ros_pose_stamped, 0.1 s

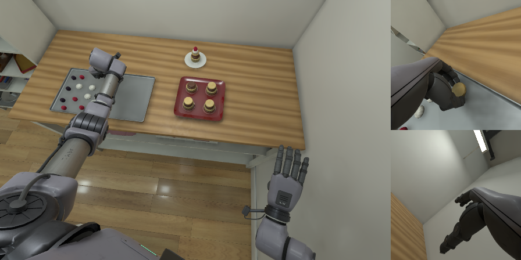R 416 -173 1003, 90 -3 -43, 42 30 86, 96, tips 15 -12 123, 26 105 124, 5 106 125, -16 106 122, -40 102 103. L 507 701 819, 0 0 -100, -12 -99 0, 34, tips 15 -20 124, 23 -70 125, 5 -69 125, -11 -40 62, -27 -38 56. Base. Camera 210 26 1524, 32 17 -93, 46 -89 0
right_pose: {position: {x: 0.4160, y: -0.1730, z: 1.0029}, orientation: {x: 0.507, y: 0.678, z: 0.306, w: 0.435}}
right_gripper: {position: 0.0960}
right_thumb: {thumb_x: 0.0150, thumb_y: -0.0121, thumb_z: 0.1231}
right_index: {index_x: 0.0259, index_y: 0.1055, index_z: 0.1244}
right_middle: {middle_x: 0.0050, middle_y: 0.1064, middle_z: 0.1253}
right_ring: {ring_x: -0.0161, ring_y: 0.1062, ring_z: 0.1217}
right_little: {little_x: -0.0397, little_y: 0.1020, little_z: 0.1032}
left_pose: {position: {x: 0.5069, y: 0.7011, z: 0.8189}, orientation: {x: 0.998, y: -0.062, z: 0.001, w: 0.001}}
left_gripper: {position: 0.0341}
left_thumb: {thumb_x: 0.0150, thumb_y: -0.0204, thumb_z: 0.1241}
left_index: {index_x: 0.0225, index_y: -0.0695, index_z: 0.1250}
left_middle: {middle_x: 0.0050, middle_y: -0.0693, middle_z: 0.1254}
left_ring: {ring_x: -0.0114, ring_y: -0.0403, ring_z: 0.0616}
left_little: {little_x: -0.0272, little_y: -0.0382, little_z: 0.0557}
base: {forward: 0.0000, left: 0.0000, turn_left: 0.000}

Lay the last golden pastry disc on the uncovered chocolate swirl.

right_pose: {position: {x: 0.4160, y: -0.1730, z: 1.0030}, orientation: {x: 0.508, y: 0.678, z: 0.305, w: 0.435}}
right_index: {index_x: 0.0259, index_y: 0.1054, index_z: 0.1244}
right_middle: {middle_x: 0.0050, middle_y: 0.1063, middle_z: 0.1253}
right_ring: {ring_x: -0.0161, ring_y: 0.1062, ring_z: 0.1218}
left_pose: {position: {x: 0.5095, y: 0.6942, z: 0.8426}, orientation: {x: 0.997, y: -0.074, z: 0.001, w: 0.001}}
left_gripper: {position: 0.0191}
left_thumb: {thumb_x: 0.0158, thumb_y: -0.0249, thumb_z: 0.1238}
left_index: {index_x: 0.0226, index_y: -0.0674, index_z: 0.1245}
left_middle: {middle_x: 0.0050, middle_y: -0.0668, middle_z: 0.1248}
left_ring: {ring_x: -0.0114, ring_y: -0.0403, ring_z: 0.0615}
left_little: {little_x: -0.0271, little_y: -0.0381, little_z: 0.0557}
